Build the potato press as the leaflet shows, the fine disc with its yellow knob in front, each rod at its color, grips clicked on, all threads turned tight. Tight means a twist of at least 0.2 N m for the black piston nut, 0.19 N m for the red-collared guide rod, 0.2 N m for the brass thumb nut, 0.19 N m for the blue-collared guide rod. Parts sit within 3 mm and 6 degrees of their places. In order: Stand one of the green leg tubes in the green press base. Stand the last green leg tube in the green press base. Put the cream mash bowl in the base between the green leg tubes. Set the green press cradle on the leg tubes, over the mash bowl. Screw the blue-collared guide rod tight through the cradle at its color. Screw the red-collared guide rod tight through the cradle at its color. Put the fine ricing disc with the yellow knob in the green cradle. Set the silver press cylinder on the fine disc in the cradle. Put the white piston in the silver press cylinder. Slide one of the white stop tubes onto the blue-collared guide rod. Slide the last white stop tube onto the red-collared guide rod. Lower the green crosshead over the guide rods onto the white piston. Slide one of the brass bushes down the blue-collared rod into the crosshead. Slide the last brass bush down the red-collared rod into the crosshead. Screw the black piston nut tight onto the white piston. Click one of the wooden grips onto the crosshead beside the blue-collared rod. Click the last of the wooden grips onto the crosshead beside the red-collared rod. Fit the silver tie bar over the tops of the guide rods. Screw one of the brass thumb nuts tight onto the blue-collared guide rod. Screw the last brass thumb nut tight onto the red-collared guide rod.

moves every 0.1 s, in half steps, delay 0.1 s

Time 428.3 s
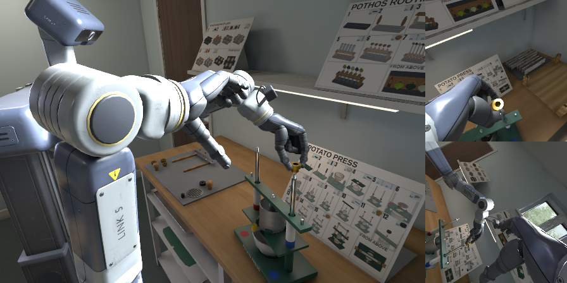C521 R504533349557571542513442581096t515488623i521606624m504606625r487607622l472604602e465585306 L547575398512592463406499466010t515470624i516435625m506455562r490457556l478458551e480557473

hold
hold
hold
L496502501501500498500
L494506500
L495508503499500497500
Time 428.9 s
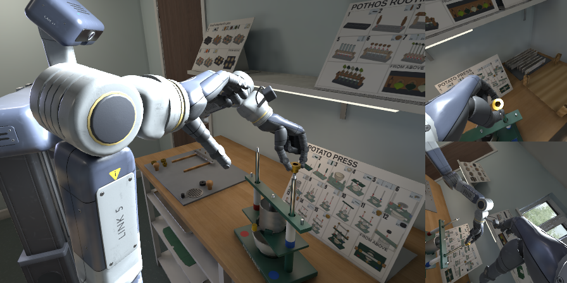C521 R504533349557571542513442581096t515488623i521606624m504606625r487607622l472604602e465585306 L547575398513592463406500466010t515470624i516435625m506455562r490457556l478458551e480558473

L497510503
L497512503
L496514501
L496512501
L497508501
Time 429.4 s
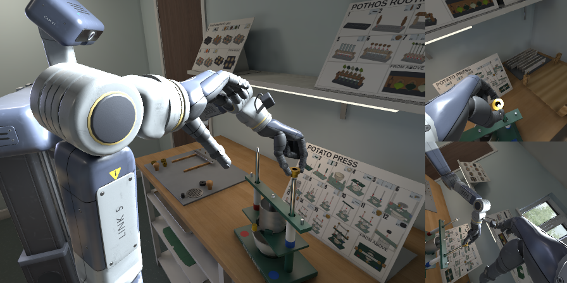C521 R504533349557571542513442581096t515488623i521606624m504606625r487607622l472604602e465585306 L547579398514592463406500466010t515470624i516435625m506455562r490457556l478458551e480561474

L497506503
L497506503
L497502503
L496500505
L495498503
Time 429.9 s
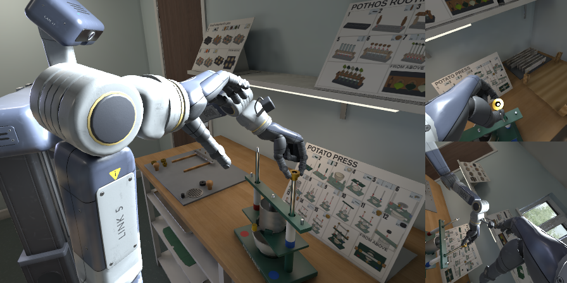C521 R504533349557571542513442581096t515488623i521606624m504606625r487607622l472604602e465585306 L547581399514592463406500466010t515470624i516435625m506455562r490457556l478458551e479562475

L494498500
L494498498
L497500497
L499500497
L500500500
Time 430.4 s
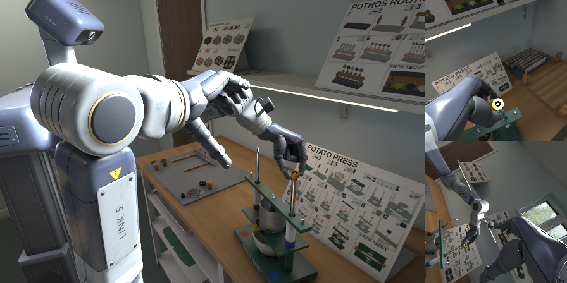C521 R504533349557571542513442581096t515488623i521606624m504606625r487607622l472604602e465585306 L547581398514592463406500466010t515470624i515435625m506455562r490457556l478458551e479562474

L499498504
L498498506
L496498505
L494500504
hold
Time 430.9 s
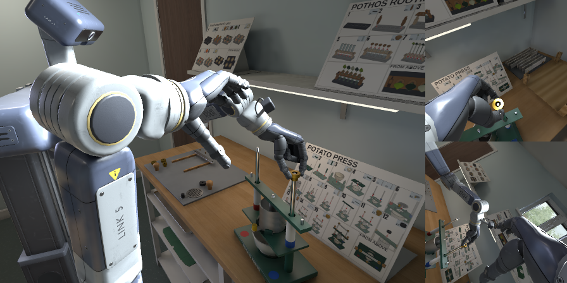C521 R504533349557571542513442581096t515488623i521606624m504606625r487607622l472604602e465585306 L547581398514592463406500466010t515470624i515435625m506455562r490457556l478458551e479562475

L496502501
hold
hold
hold
hold
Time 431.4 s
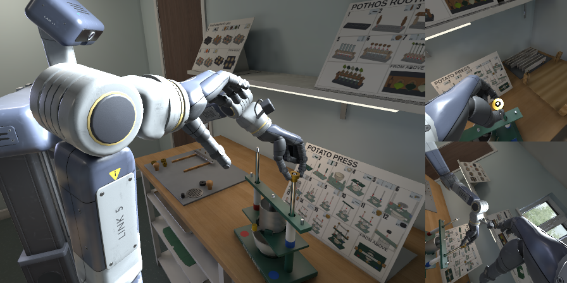C521 R504533349557571542513442581096t515488623i521606624m504606625r487607622l472604602e465585306 L547582398514592463406500466010t515470624i515435625m506455562r490457556l478458551e479562475

L497508501501500498500
L497518501501500496500
L497534501
L497546503e496522505
L497550503e496522507
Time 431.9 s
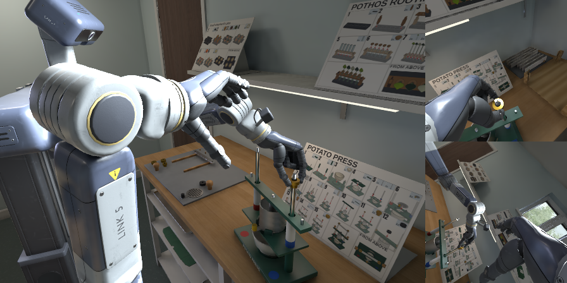C521 R504532349557571542513442581096t515488623i521606624m504606625r487607622l472604602e465585306 L547589398515592463406502466010t515470624i515435625m506455562r490457556l478458551e479566476

L497550503e496522505
L496552501
L496548501
L497542501
L497534501
